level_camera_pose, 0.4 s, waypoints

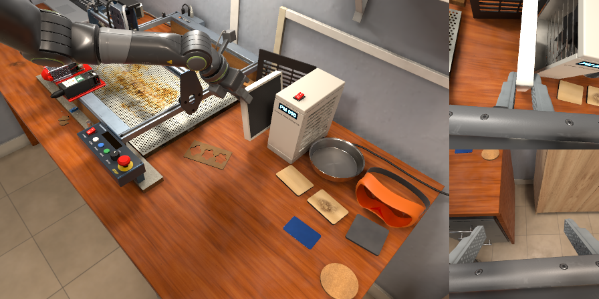R 36 475 -139, 54 68 50, 71 -5 -70, 110. L 60 534 689, 55 79 26, 68 -24 -70, 19. Camera 704, 1 73 68, 100 -2 0
R509619215554568550571495430110 L515634422555579526568476430019

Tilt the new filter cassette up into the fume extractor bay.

L520634425555578528567479429000
